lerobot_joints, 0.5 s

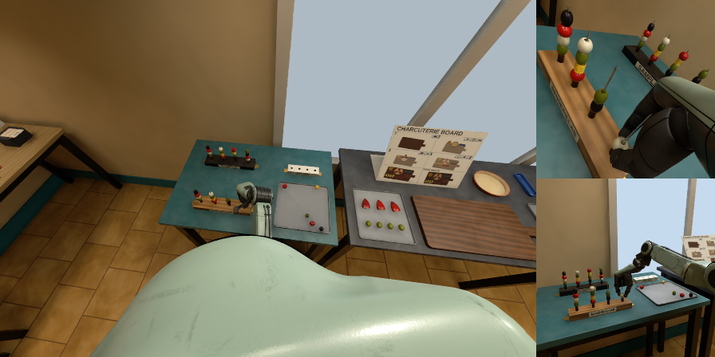R joints 19 -1 103 22 -71 -24, 550 -55 73, -1 14 -99, 99 11 0, 7, tips 20 37 148, 21 72 150, 8 54 76, -14 52 67. Torso joints 779. Base. Camera 97 -24 927, 53 -19 -83, -34 -94 0
{"j1.pos": 18.6, "j2.pos": -1.0, "j3.pos": 102.7, "j4.pos": 21.9, "j5.pos": -70.6, "j6.pos": -23.5, "grip.pos": 6, "thumb_x.pos": 20.5, "thumb_y.pos": 36.6, "thumb_z.pos": 148.1, "index_x.pos": 21.2, "index_y.pos": 71.9, "index_z.pos": 150.1, "middle_x.pos": 8.1, "middle_y.pos": 54.1, "middle_z.pos": 76.2, "ring_x.pos": -13.8, "ring_y.pos": 52.1, "ring_z.pos": 67.3, "t1.pos": 778.8, "forward.pos": 0.0, "left.pos": 0.0, "turn_left.pos": 0.0}

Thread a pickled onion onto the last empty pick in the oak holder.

{"j1.pos": 18.6, "j2.pos": -1.1, "j3.pos": 102.5, "j4.pos": 21.9, "j5.pos": -70.4, "j6.pos": -23.6, "grip.pos": 8, "thumb_x.pos": 20.9, "thumb_y.pos": 34.5, "thumb_z.pos": 148.2, "index_x.pos": 21.1, "index_y.pos": 73.0, "index_z.pos": 150.2, "middle_x.pos": 8.1, "middle_y.pos": 53.8, "middle_z.pos": 76.3, "ring_x.pos": -13.7, "ring_y.pos": 52.2, "ring_z.pos": 67.3, "t1.pos": 778.8, "forward.pos": 0.0, "left.pos": 0.0, "turn_left.pos": 0.0}
